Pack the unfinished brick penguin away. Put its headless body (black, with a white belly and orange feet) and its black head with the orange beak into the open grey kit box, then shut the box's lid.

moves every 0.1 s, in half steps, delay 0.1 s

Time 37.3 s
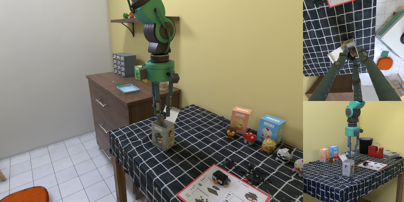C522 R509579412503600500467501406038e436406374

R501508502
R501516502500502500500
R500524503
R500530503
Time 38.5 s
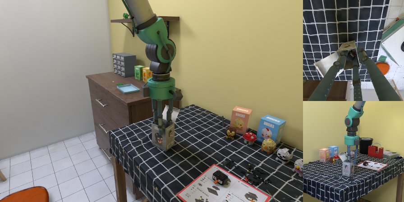C522 R510596412503600500481500402038e444416378

R504548499
R503544500
R500540500
R500524500
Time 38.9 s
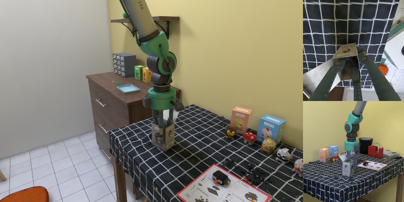C522 R511606412503600500484500401038e449423380

R500514500502500499510
R500504500500500500504
hold
hold
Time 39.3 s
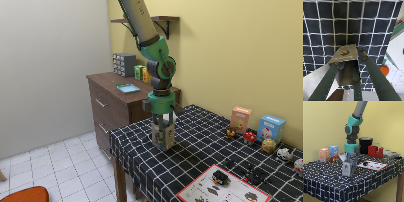C522 R511608412503600500484500401044e450425381

hold
hold
hold
R500488500
R500472500
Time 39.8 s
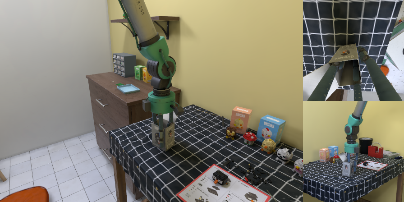C522 R511608412503600500484500401042e450425381

R500446500
R497428500
R497414500
R498412497499502498500
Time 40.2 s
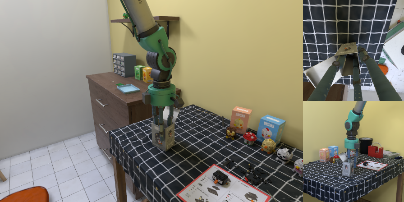C522 R511599412503600500484501401042e446419379

R507418492494508495500
R512428486489516489512
R526452478481526482500
R534474469476534476500
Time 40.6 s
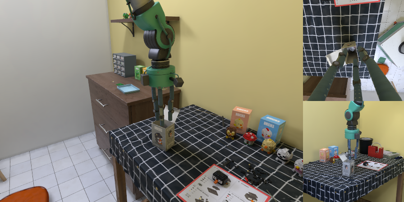C522 R512582411507600496479498402042e437408375

R543494464475540471500
R548506458477542467500
R553514454479546463500
R561526448486552463500
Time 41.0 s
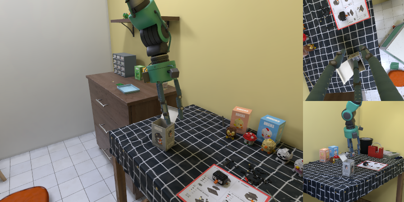C522 R520579403522595477453490413054e435409379

R568536440493560462500
R573546434501564462500
R573554434506564462500
R568556437509560463500
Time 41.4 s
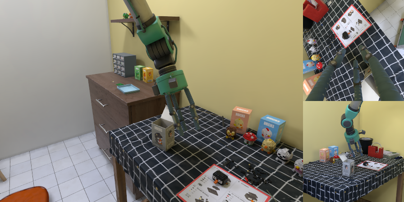C522 R533586392532586461421502439054e443420382

R559556442509554463500
R541546455507540469500
R525532470504526479500
R512516486503514490500
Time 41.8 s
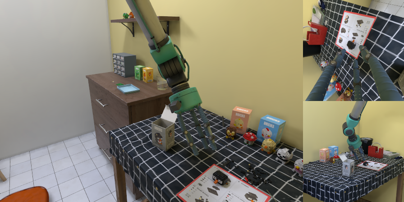C522 R545596381535581453407525473054e451433380

R504510495
R502502499500500497500
hold
hold
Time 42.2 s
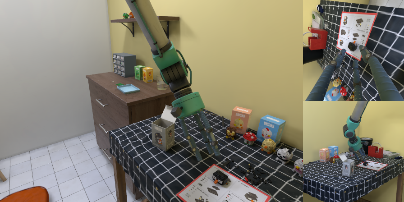C522 R547599379536580452407530479054e453436380

hold
hold
R507502492
R512506483
R521514468500502500500
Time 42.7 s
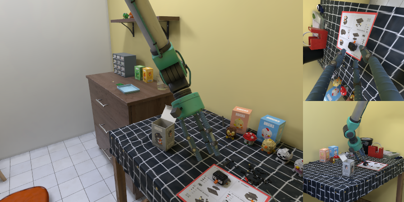C522 R547599378537580452407530479054e453436380

R528520461
R529528460
R524532466
R516528475500500500500
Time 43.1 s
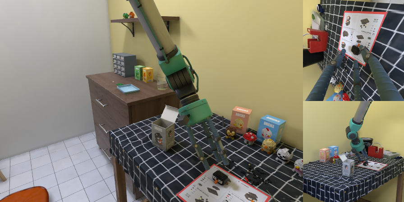C522 R552603371536580452407530480054e457440376

R514524482
R508516491
R505510494
hold
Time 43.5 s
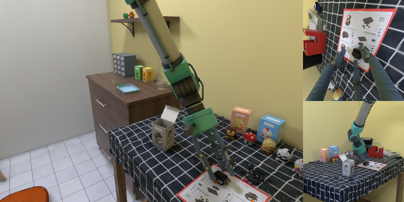C522 R555608367536580451407530480054e461445375

hold
hold
R500500500500500500477
R500500500
hold
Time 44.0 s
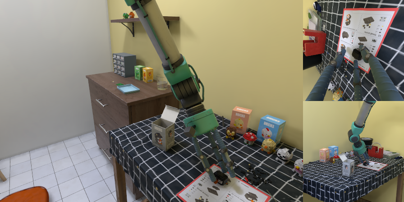C522 R555609367536580451407530480054e461445374

hold
hold
hold
hold
R500500500500500500492
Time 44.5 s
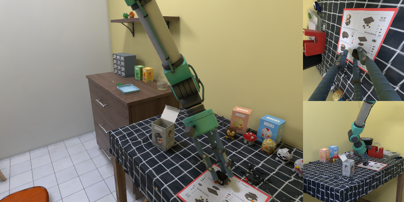C522 R555609367536580451407530480037e461445374

hold
hold
R500490500
R497478502502502499500
R489458509505508496500
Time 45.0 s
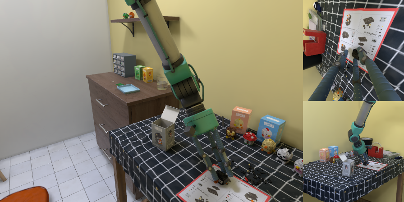C522 R555608367536580451407530480037e461445374

R479442519511516494500
R467432536517526489500
R451432551523534484500
R438438561528540484500
